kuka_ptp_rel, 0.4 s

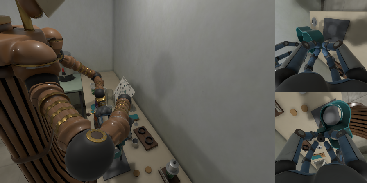R joints 75 93 -110 139 77 -75 -47, 442 -323 266, 0 0 -100, -37 93 0, 36, tips 0 -28 179, 27 0 178, 0 28 179, -28 0 179. L joints 35 53 -112 130 37 -53 60, 371 -211 229, 5 -74 -67, -73 43 -53, 13, tips 0 16 179, 16 0 179, 0 -16 179, -16 0 179. Torso joints 432. Base. Camera 237 -869 948, 40 77 -50, 91 -40 10

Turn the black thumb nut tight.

R: PTP_REL {A1 -1.41, A2 3.51, A3 -1.62, A4 -0.02, A5 1.22, A6 3.52, A7 -41.20}
L: PTP_REL {A1 -0.06, A2 0.04, A3 0.12, A4 0.08, A5 0.06, A6 -0.10, A7 0.06}
L: GRIP(12.9)
SET_torso({t1 -1.0})
